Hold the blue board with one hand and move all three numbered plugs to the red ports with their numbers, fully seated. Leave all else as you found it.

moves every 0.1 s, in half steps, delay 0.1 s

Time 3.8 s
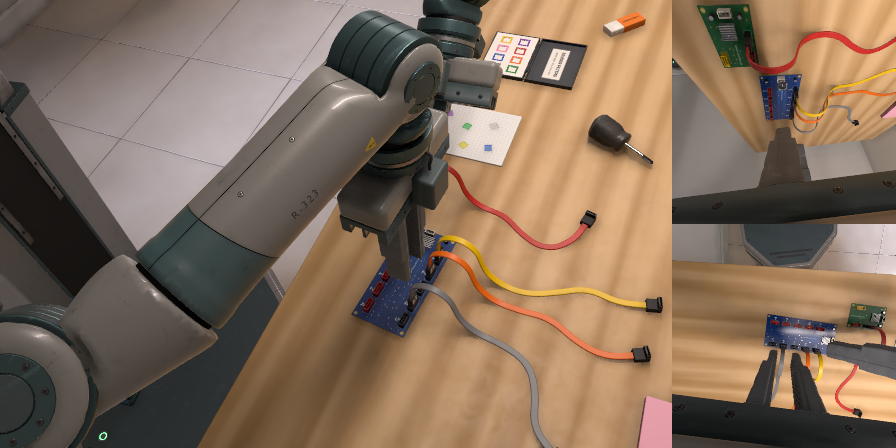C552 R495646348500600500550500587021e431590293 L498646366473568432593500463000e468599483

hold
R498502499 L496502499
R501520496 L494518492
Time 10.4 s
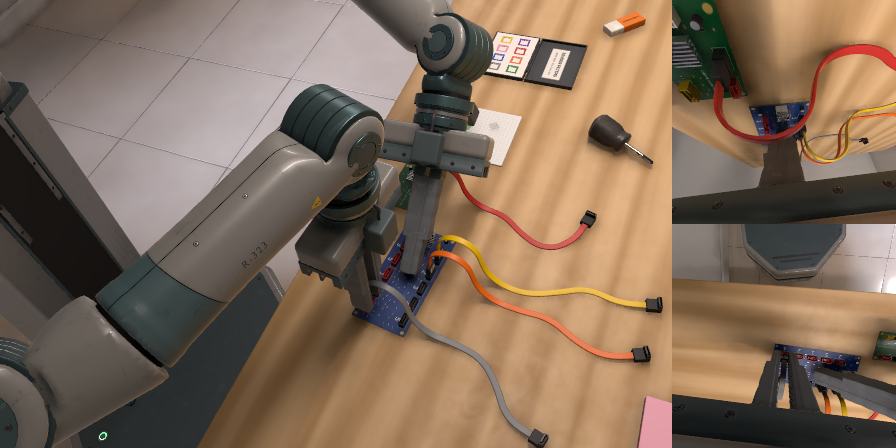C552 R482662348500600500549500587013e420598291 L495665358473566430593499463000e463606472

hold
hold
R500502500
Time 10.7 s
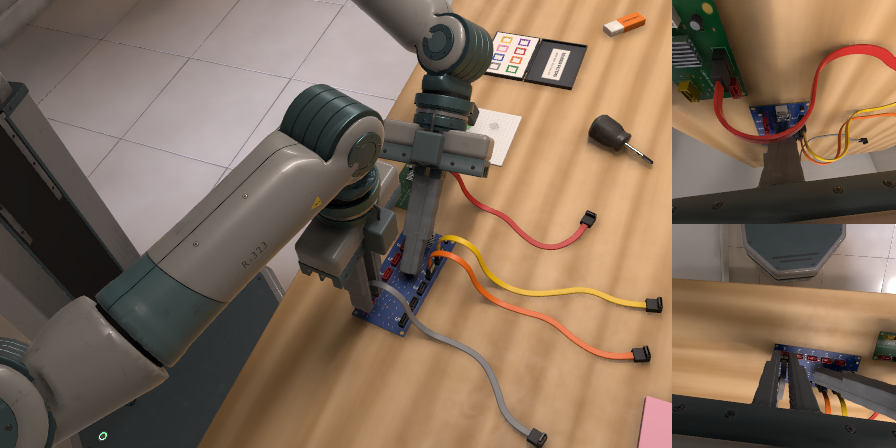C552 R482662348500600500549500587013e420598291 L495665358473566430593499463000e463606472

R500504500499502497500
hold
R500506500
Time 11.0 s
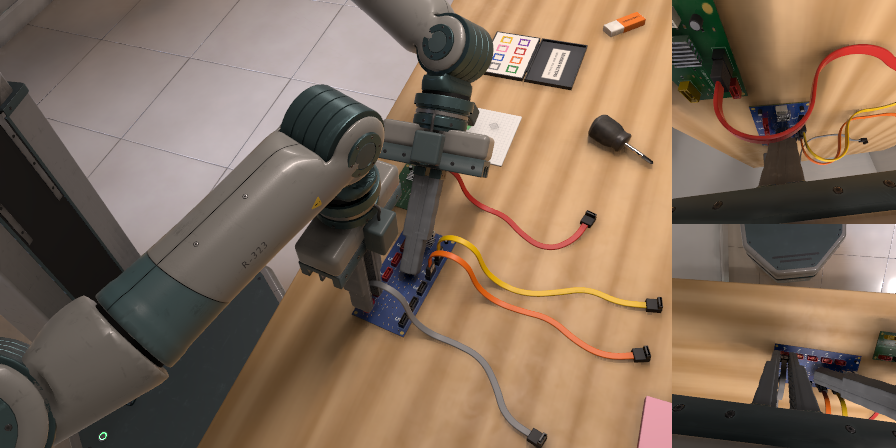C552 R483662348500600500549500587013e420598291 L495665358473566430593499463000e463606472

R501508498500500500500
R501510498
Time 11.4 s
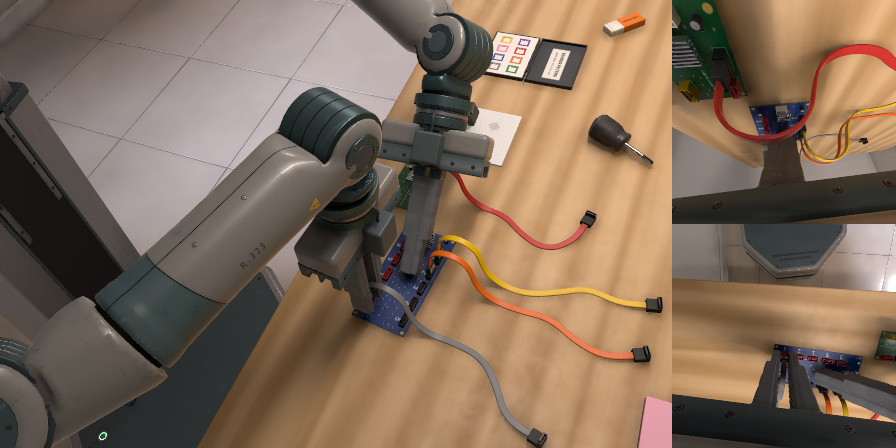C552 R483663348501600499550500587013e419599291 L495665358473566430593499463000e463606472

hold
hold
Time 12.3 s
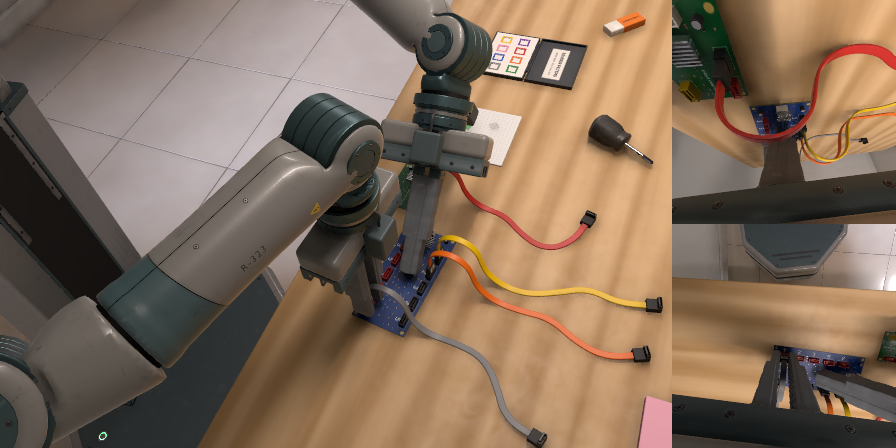C552 R483665348501600499550500587013e419599292 L495665358473566430593499463000e463606472

R500508500
R500496500
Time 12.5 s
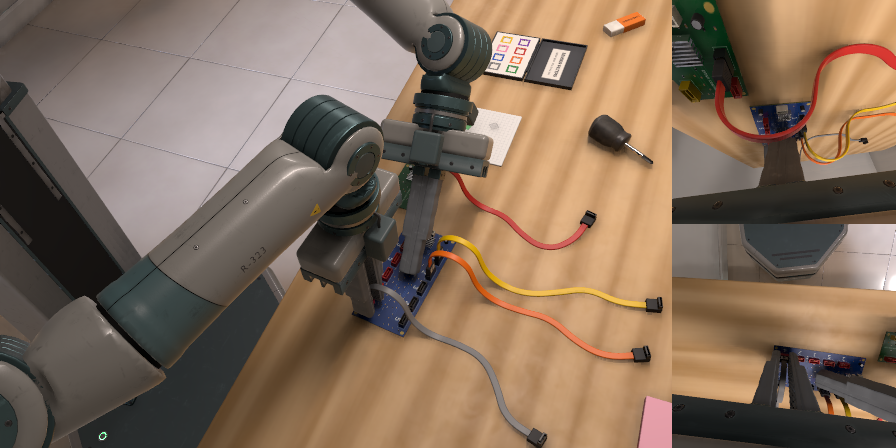C552 R483665348501600499549500587013e419599292 L495665358473566430593499463000e463606472

R500494500
R500492500
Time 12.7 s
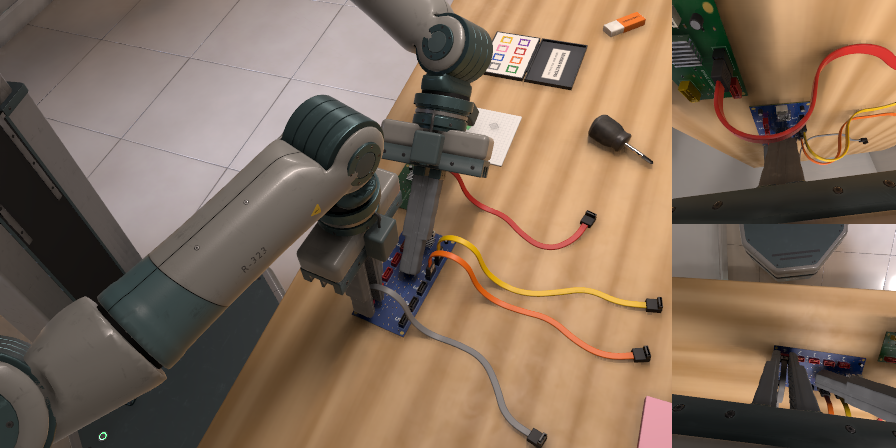C552 R483665348501600499549500587013e419599292 L495665358473566430593499463000e463606472

hold
hold
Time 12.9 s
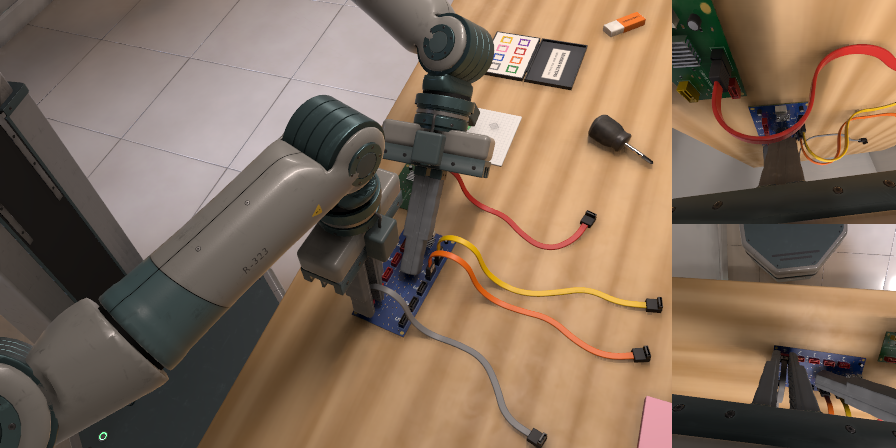C552 R483665348501600499549500587013e419600292 L495665358473566430593499463000e463606472

R500496500
R500500500500500500510
R500500500500500500506
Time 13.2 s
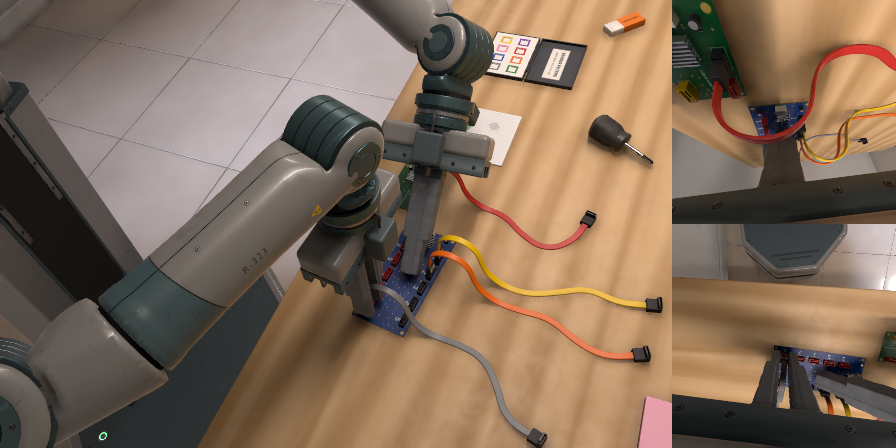C552 R483665348501600499549500587013e419600292 L495665358473566430593499463000e463606472

hold
hold
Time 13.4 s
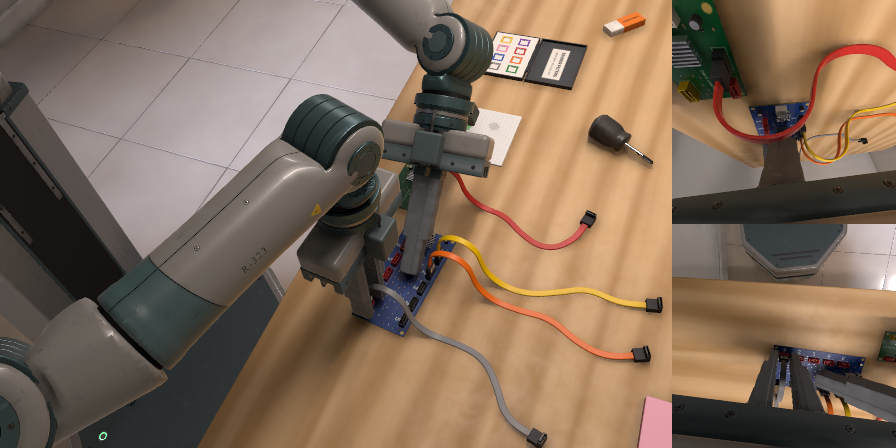C552 R483665348501600499550500587019e419599292 L495665358473566430593499463000e463606472

R500498500500500500503 L494526506
R497476501 L493508508
R495448503 L494488511
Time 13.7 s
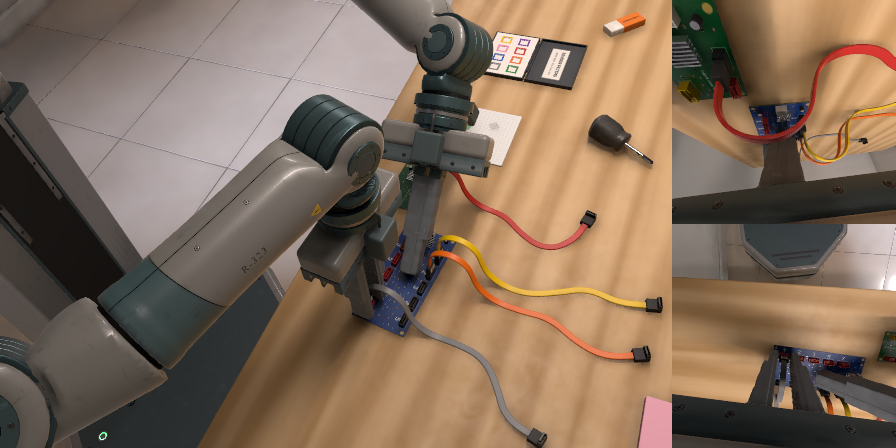C552 R483665348501600499550500587020e419599292 L495665358473566430593499463000e463606472

R496412505500496500500 L502476526
R501392509500490500500e538462488 L512468540
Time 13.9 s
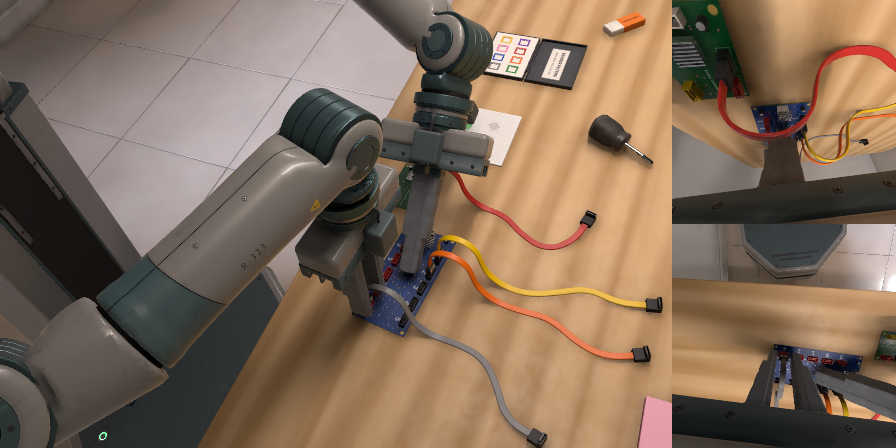C552 R483662348501600500549500587022e419599291 L495665359473567431593500463000e463606473

R516410516499476502500 L518476553
R530446523499464502500 L517492554
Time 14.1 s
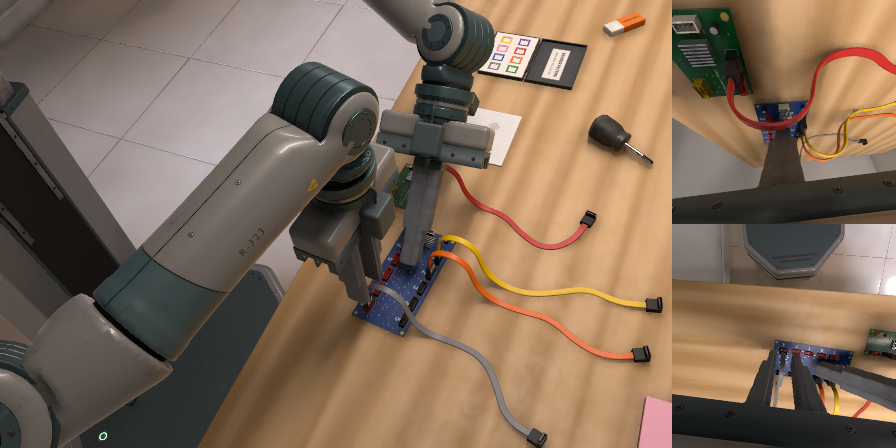C552 R483654349501600500548500588022e422597290 L496663361473568432593500463000e464605475

R544480527499454502500 L512506538
R550496527499452502500 L508514522
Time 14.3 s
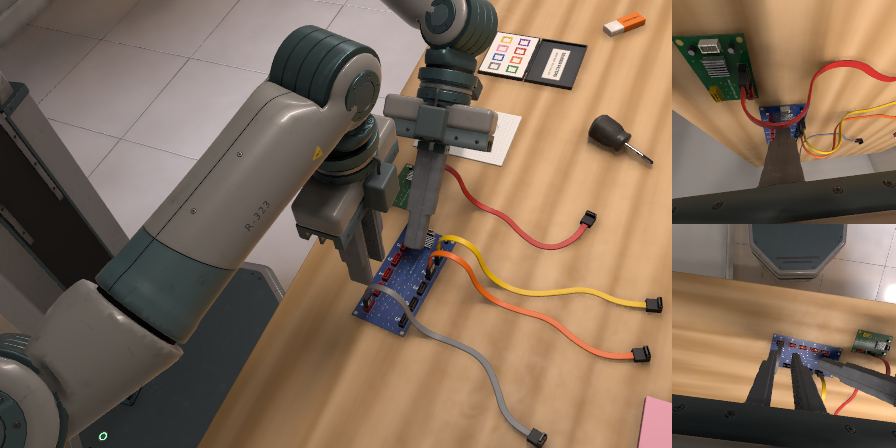C552 R485648350501600500540500592022e426593290 L497662366473568432593500463000e464604479

R550500525500450500500 L502520507
R550504525500450500500 L499524502
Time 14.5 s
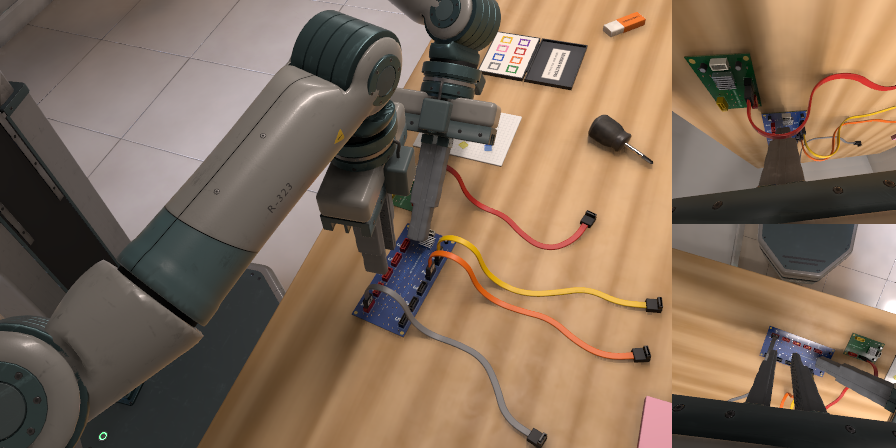C552 R489647353500600499527500596022e430591292 L498663368473568432593500463000e464604480

R549514525501452498500 L498530499
R543532523502456501500 L495540503
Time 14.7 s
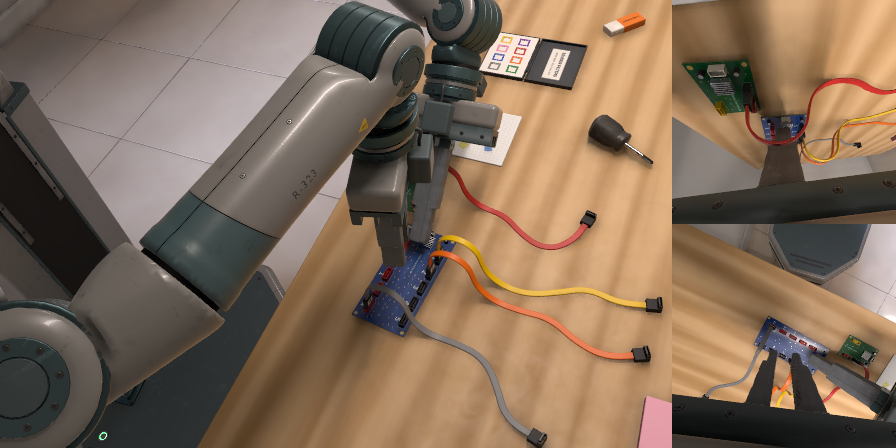C552 R493647355500600499513501599022e434588295 L499664368473568431593500463000e464604479

R535554516502470501500 L494544504
R523570508
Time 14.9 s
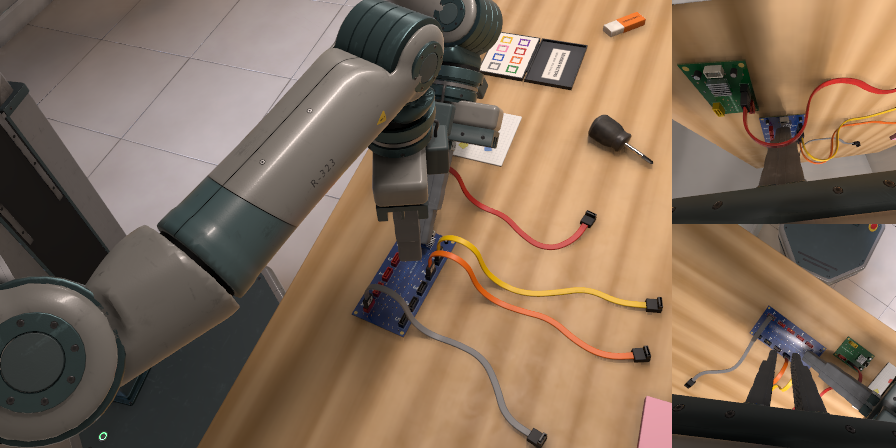C552 R497649357500600500499500600022e437587297 L499664368473567430593499463000e463604479

R514566503
R506550500
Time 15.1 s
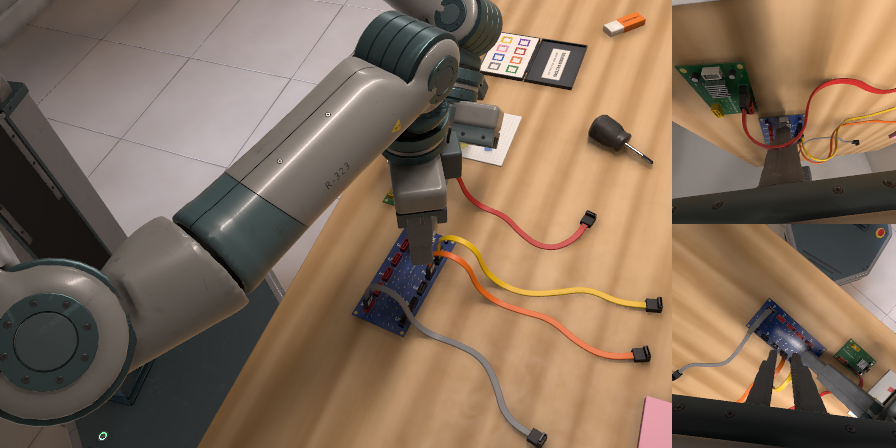C552 R499654358500600500493500600022e438588300 L499664368473566429593498463000e463605478

R503530499
hold
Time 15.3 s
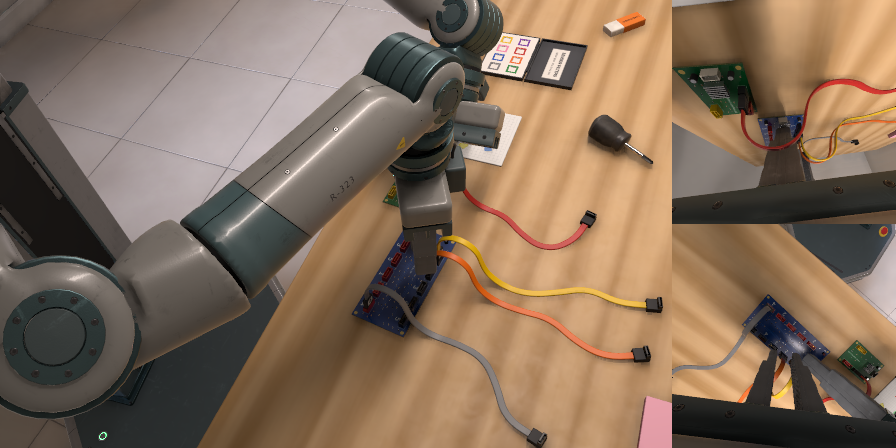C552 R500659358499600500493500600022e437589302 L500664368473565429593498463000e463605478

R501504498
hold
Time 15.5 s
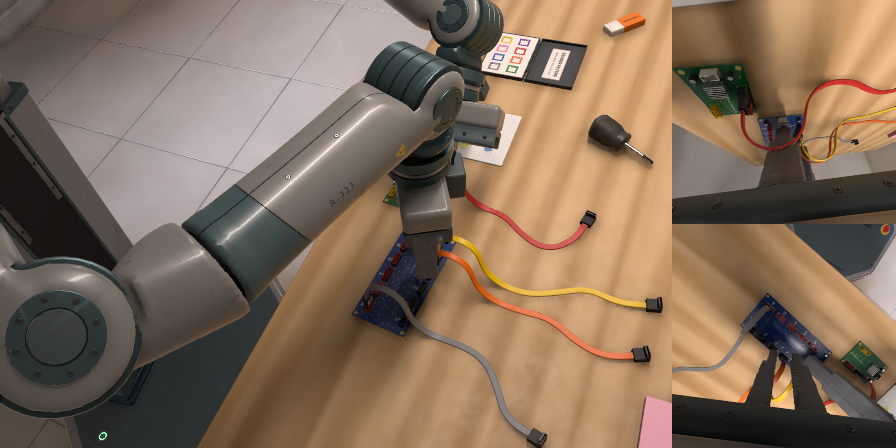C552 R500661358500600500493500600022e437590302 L500664368473565429593498463000e463605478

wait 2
R503504499
R502510501
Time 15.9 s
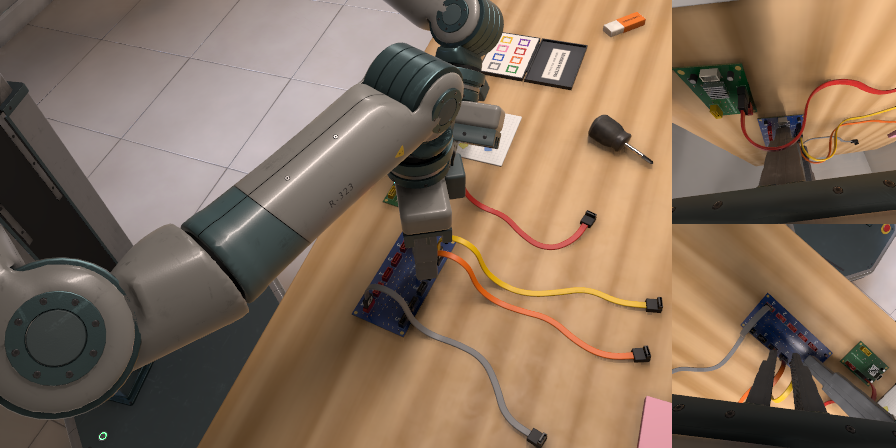C552 R500661358500600500493500600022e437590302 L500664368473565429593498463000e463605478

R502516501
R500518500
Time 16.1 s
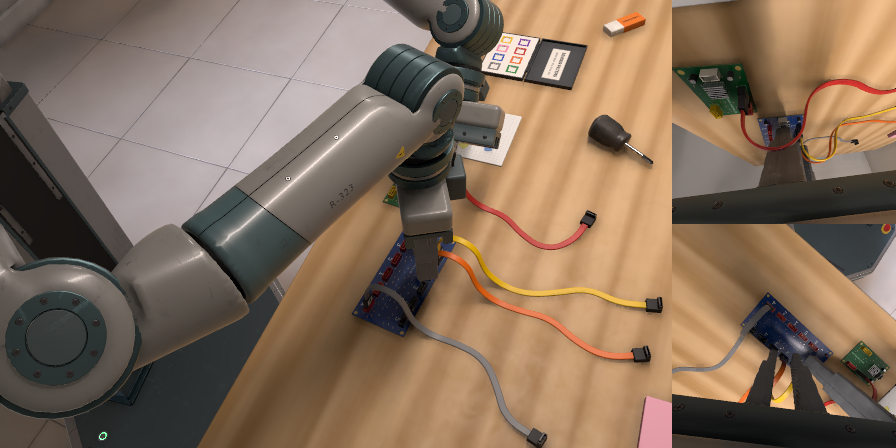C552 R500662358500600500493500600022e437590302 L500664368473565429593498463000e463605478

R500516500
R500512500
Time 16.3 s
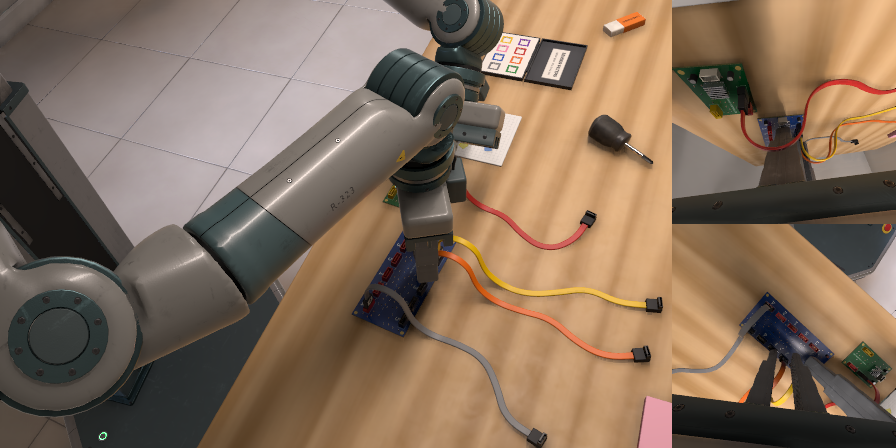C552 R500663358500600500493500600022e437591302 L500664368473565429593498463000e463605478

hold
hold
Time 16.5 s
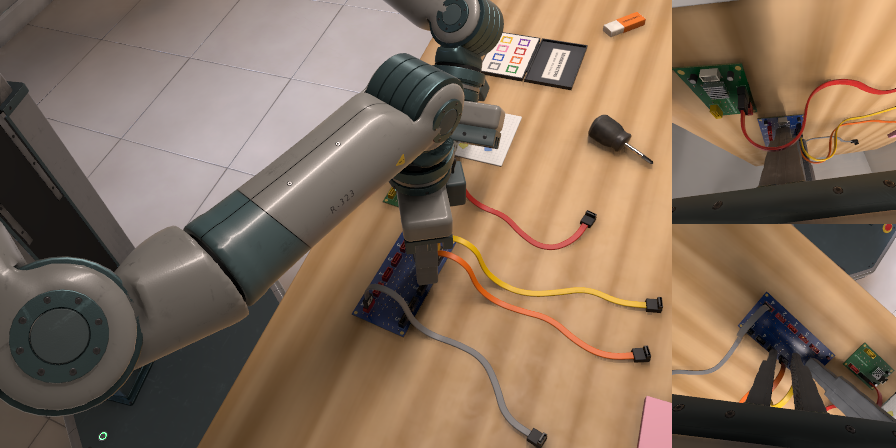C552 R500664358500600500493500600022e436591303 L500664368473565429593498463000e463605478

hold
R503500499498500499478
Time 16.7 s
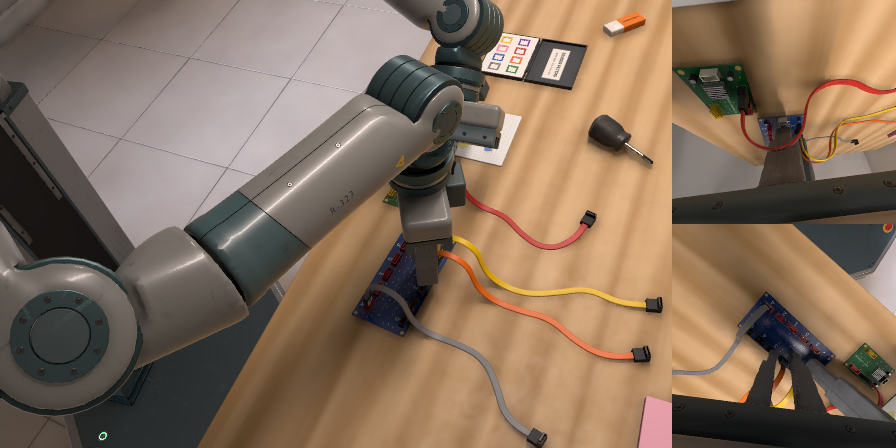C552 R500665358500600500493500600022e436591303 L500664368473565429593498463000e463605478

hold
hold
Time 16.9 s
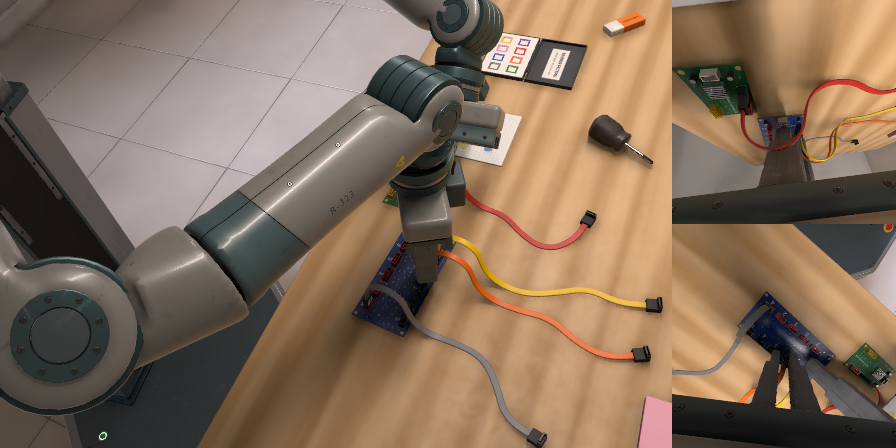C552 R500665358500600500493500600014e436591303 L500664368473565429593498463000e463605478

hold
R501498498
R501492498 L489544507511500499500
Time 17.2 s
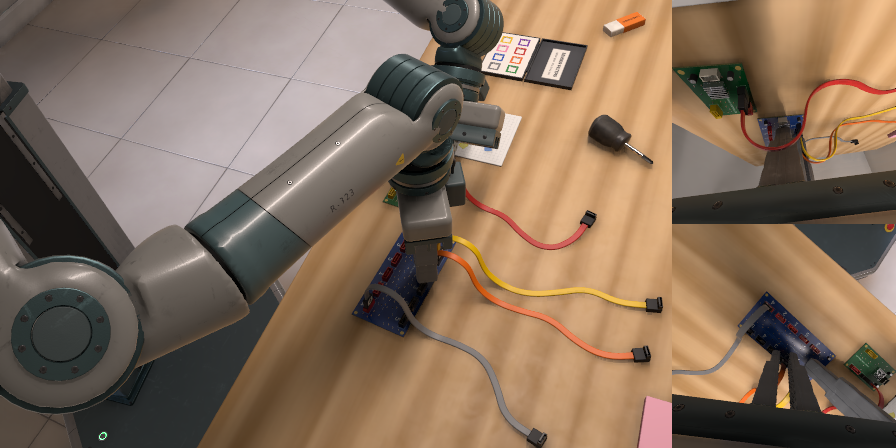C552 R500665358500600499493501600013e436591303 L500664368473565429593498463000e463605478

R501488498
R501482498
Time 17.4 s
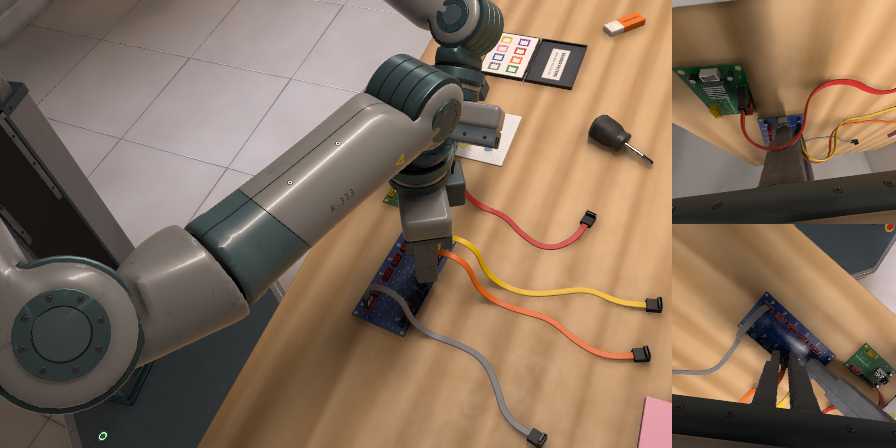C552 R500665358500600499493501600013e436591303 L500664368473565429593498463000e463605478

R503478499
R503478499
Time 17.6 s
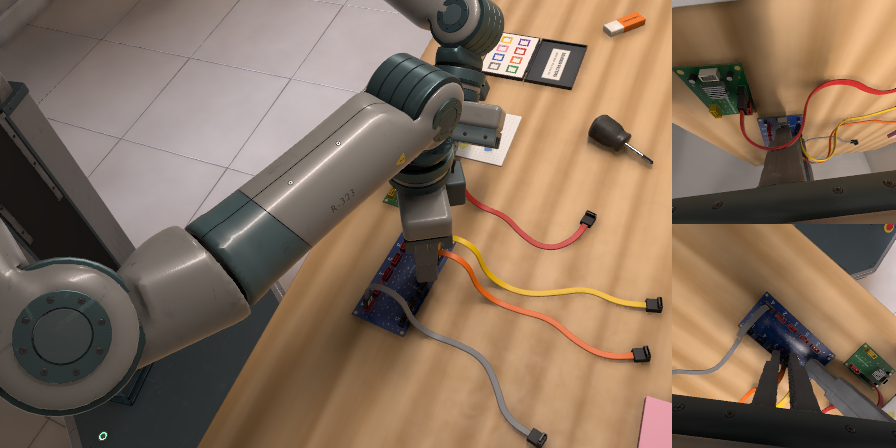C552 R500664358500600499493500600013e436591303 L500664368473565429593498463000e463605478

R501486498
R498498499
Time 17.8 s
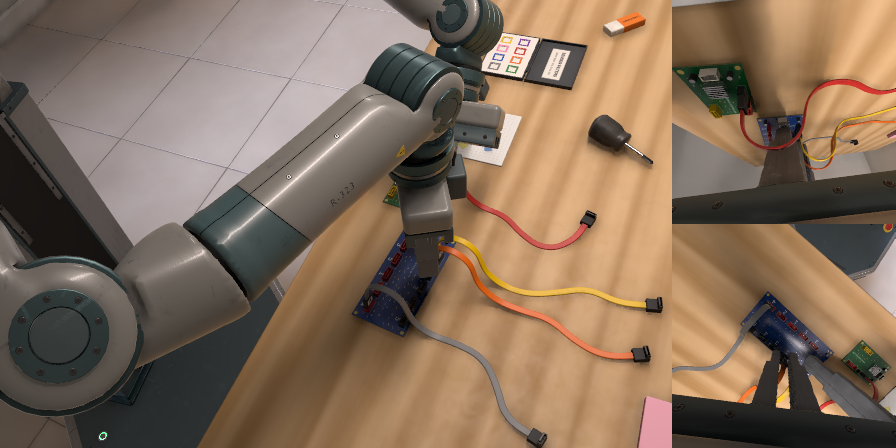C552 R500661358501600499493501600013e437590302 L500664368473565429593498463000e463605478

hold
hold
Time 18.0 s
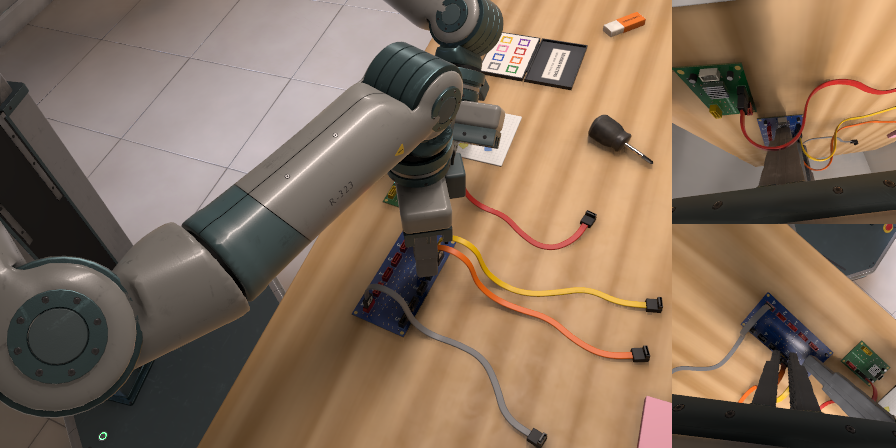C552 R500661358500600499493501600013e437590302 L500664368473565429593498463000e463605478

R479498499e494498487
R460496501
R441498501
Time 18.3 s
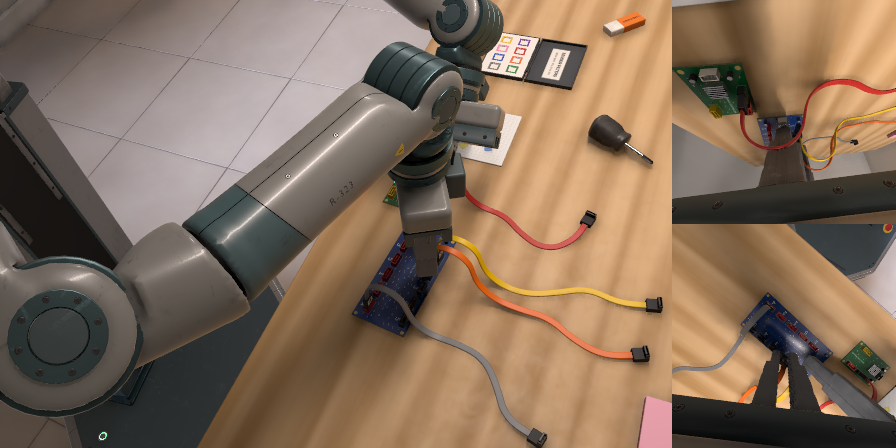C552 R500661358500600499493501600013e437590302 L500664368473565429593498463000e463605478

R434504503501500503500
R442508502
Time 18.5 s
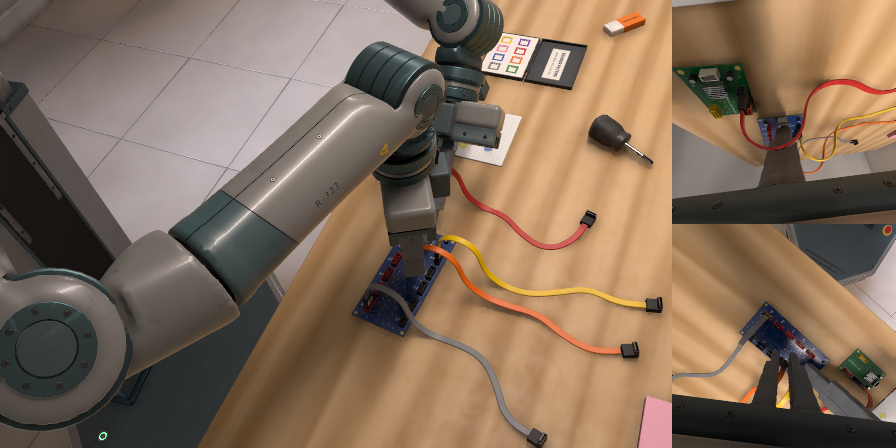C552 R495661358501600499493501600013e434591299 L500664368473565429593498463000e463605478

R458508500
hold
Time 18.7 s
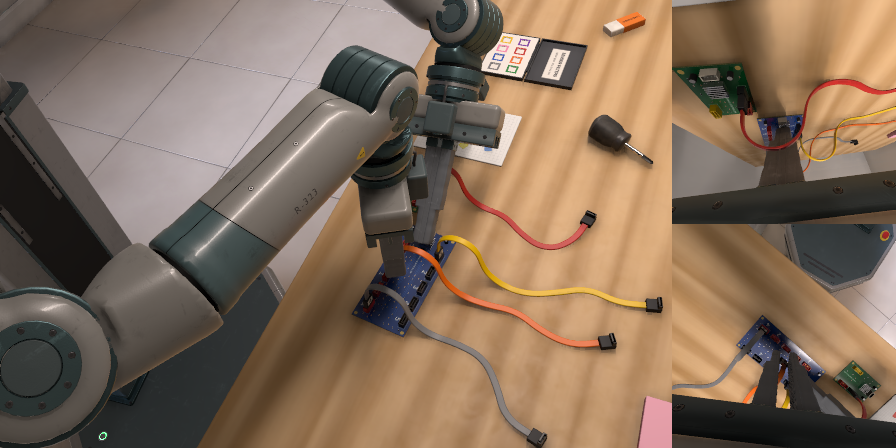C552 R490661358500600499493501600013e432592297 L500664368473565429593498463000e463605478

hold
R498500499
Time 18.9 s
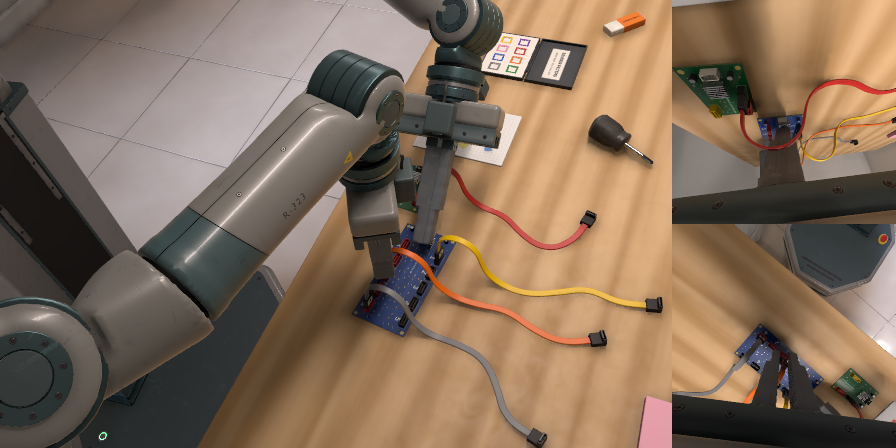C552 R487662359500600500493500600013e430593296 L500664368473565429593498463000e463605478

hold
hold
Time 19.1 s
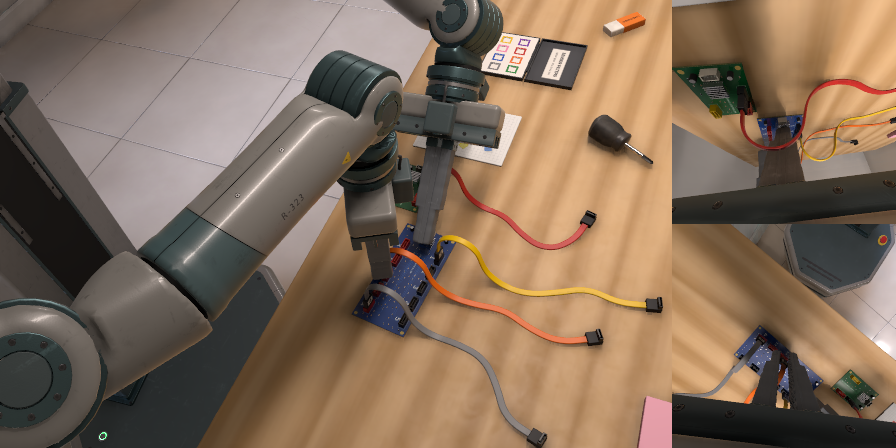C552 R487662359500600500493500600013e430593296 L500664368473565429593498463000e463605478

hold
hold
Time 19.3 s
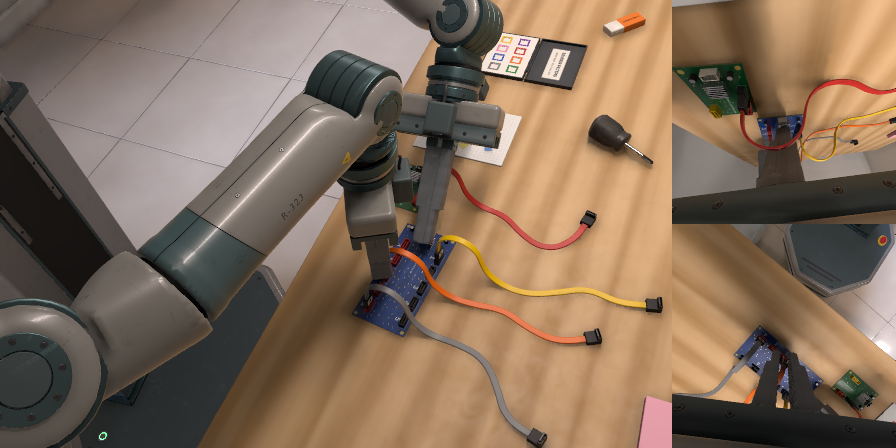C552 R487662359500600500493500600013e430593296 L500664368473565429593498463000e463605478

R501502498501500498500
R503504499
R500506500
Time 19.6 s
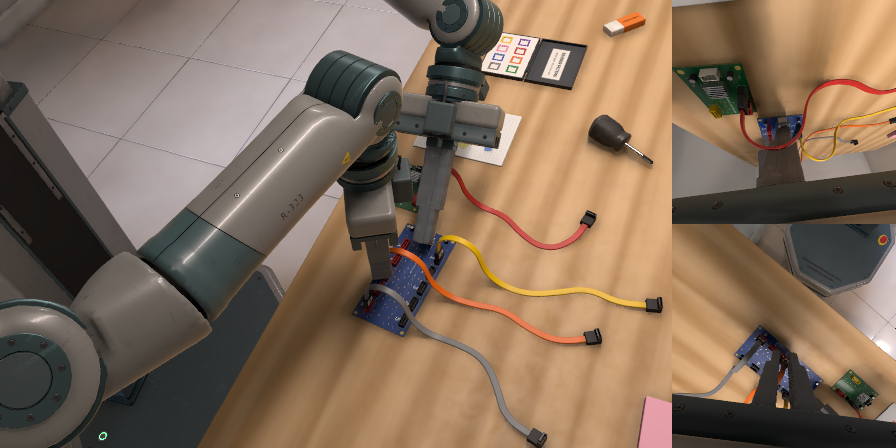C552 R487662359500600500493500600013e430593296 L500664368473565429593498463000e463605478

R500508500
R500510500
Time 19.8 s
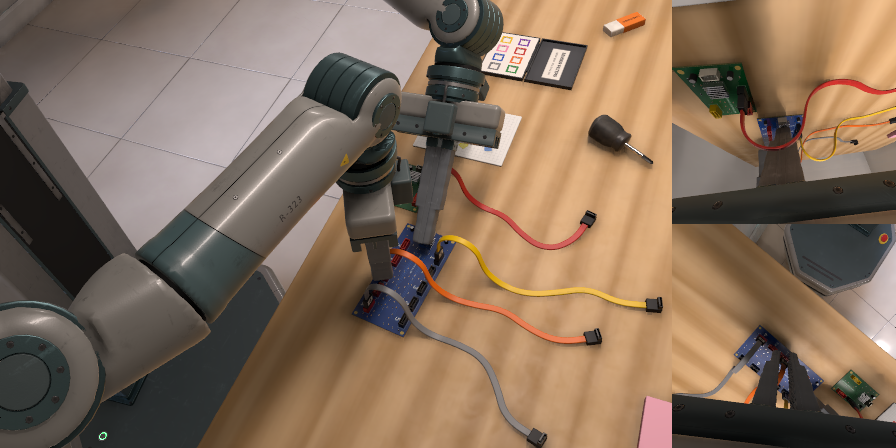C552 R487662359500600500493500600013e430594296 L500664368473565429593498463000e463605478

R500510500
R500510500
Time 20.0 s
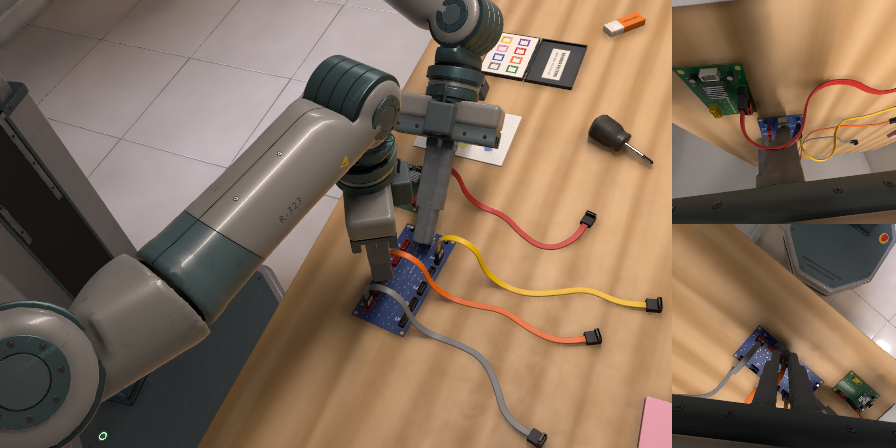C552 R487663359500600500493500600013e429594296 L500664368473565429593498463000e463605478

R501512498
hold
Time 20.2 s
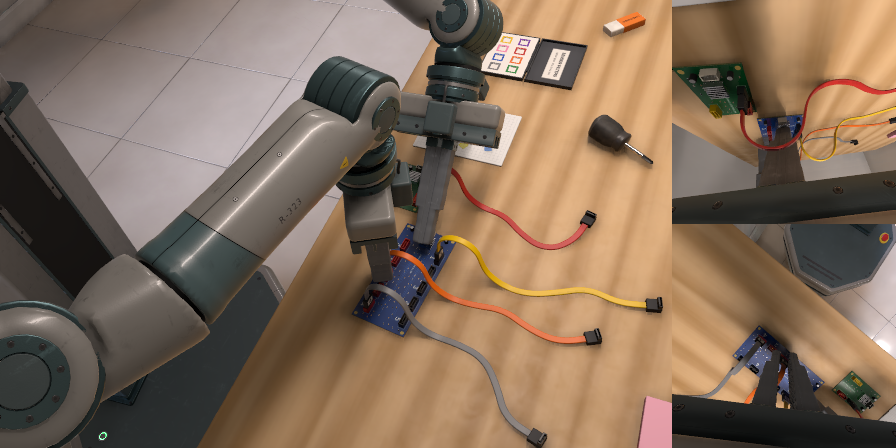C552 R487663359501600500493500600013e429594296 L500664368473565429593498463000e463605478

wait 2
R500504500
R500500500500500500510
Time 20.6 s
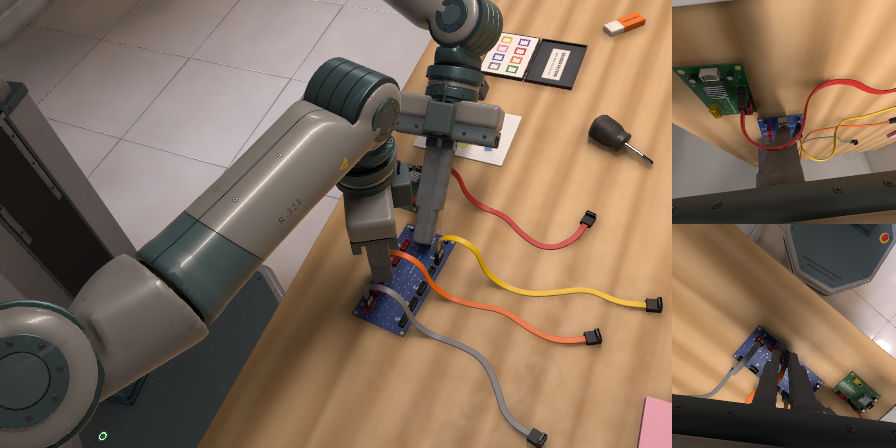C552 R487664359501600500492500600013e429594296 L500664368473565429593498463000e463605478

R500500500500500500508
hold
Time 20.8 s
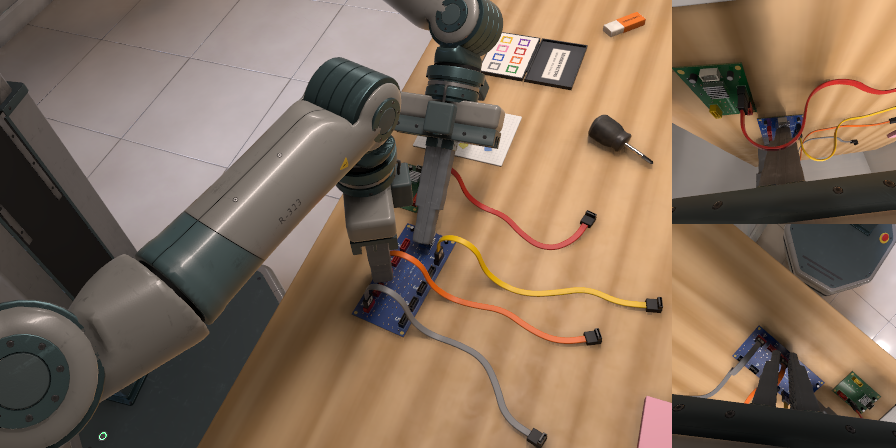C552 R487664359501600500492500600018e429594296 L500664368473565429593498463000e463605478

hold
R501500498500504500500
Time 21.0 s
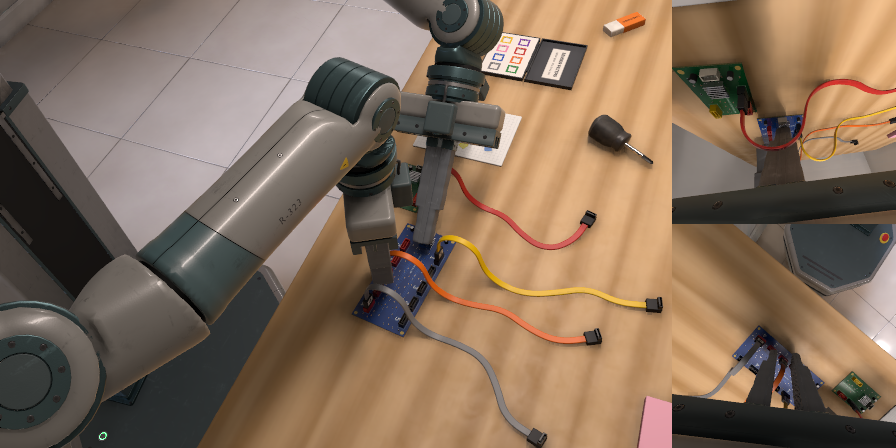C552 R487664359501600500492500600021e429594296 L500664368473565429593498463000e463605478

R500500500500520500500
R501500503500542500500
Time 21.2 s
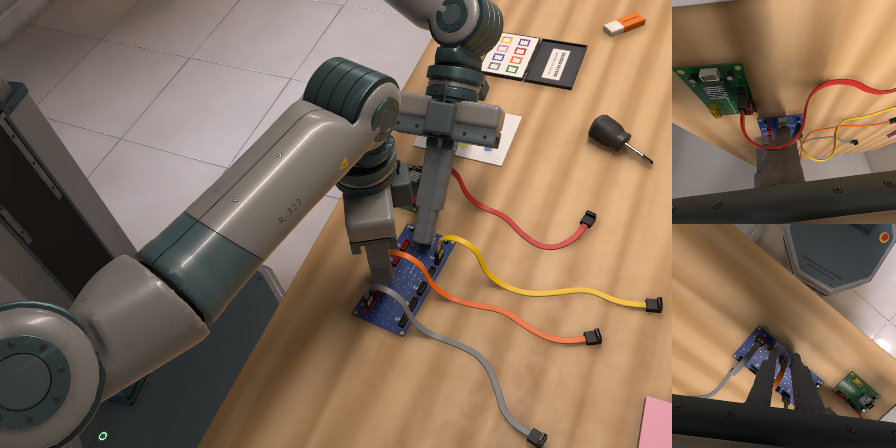C552 R487664359501600500494500600021e429594296 L500664368473565429593498463000e463605478

R501500504500572500500
R503500505500598500500
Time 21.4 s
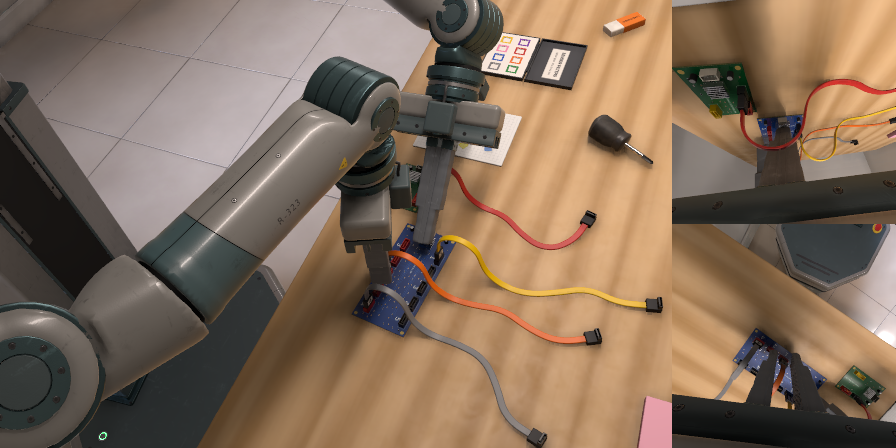C552 R487664359501600500506500600021e429595297 L500664368473565429593498463000e463605478

R504500506500618500500e477540537
R504502506500626500500
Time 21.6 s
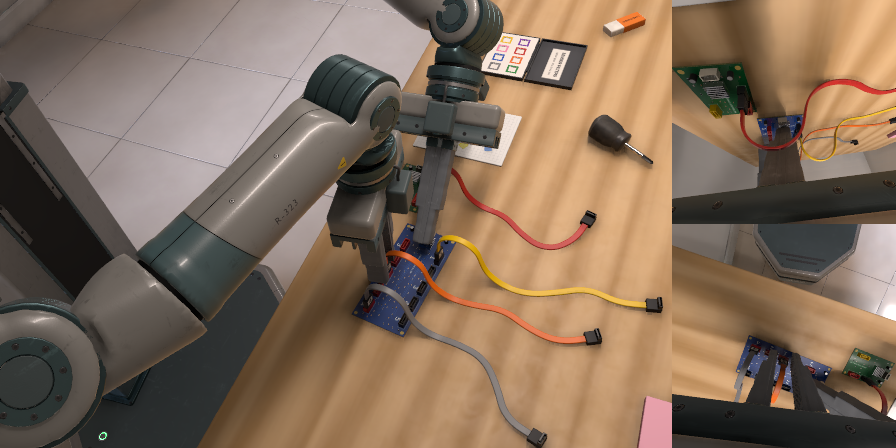C552 R487663359500600500535500594021e427598299 L500664368473565429593498463000e463605478

R506502502500616500500
R503502503500596500500
